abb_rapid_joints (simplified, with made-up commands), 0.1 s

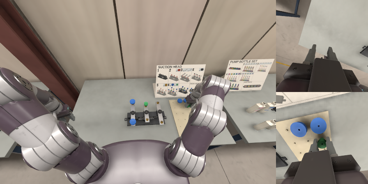R joints 35 48 24 71 0 37 -35, 446 -458 37, 0 0 -100, 0 -100 0, 28. L joints 44 14 13 118 0 35 -26, 298 413 189, -1 0 -100, 30 -96 0, 40. Torso joints 763. Base. Camera 19 -5 784, 63 -3 -78, -5 -100 0
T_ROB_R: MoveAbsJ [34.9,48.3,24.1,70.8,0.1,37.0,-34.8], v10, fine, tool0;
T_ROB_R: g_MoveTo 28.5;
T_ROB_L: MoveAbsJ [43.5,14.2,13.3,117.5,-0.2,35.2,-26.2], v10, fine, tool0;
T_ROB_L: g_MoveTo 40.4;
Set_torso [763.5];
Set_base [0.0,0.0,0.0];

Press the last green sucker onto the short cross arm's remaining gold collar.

T_ROB_R: MoveAbsJ [33.9,43.2,25.1,75.0,0.1,37.0,-33.8], v300, fine, tool0;
T_ROB_R: g_MoveTo 18.6;
T_ROB_L: MoveAbsJ [43.6,14.2,13.3,117.5,-0.1,35.2,-26.3], v10, fine, tool0;
Set_base [-0.2,-0.1,0.0];
